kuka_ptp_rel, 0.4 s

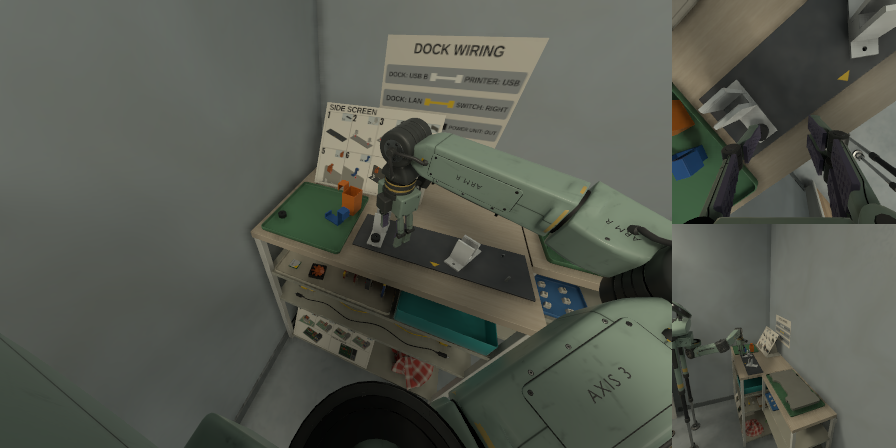R joints 50 108 -78 114 -77 92 104, 680 63 938, 14 -5 -99, -63 -78 -5, 59. Torso joints 610. Base. Head 23 42. Camera 233 33 1346, 68 29 -68, 39 -92 0

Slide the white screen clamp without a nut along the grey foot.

PTP_REL {A1 13.53, A2 -3.64, A3 6.13, A4 11.70, A5 -7.26, A6 -3.66, A7 -24.84}
GRIP(59.1)
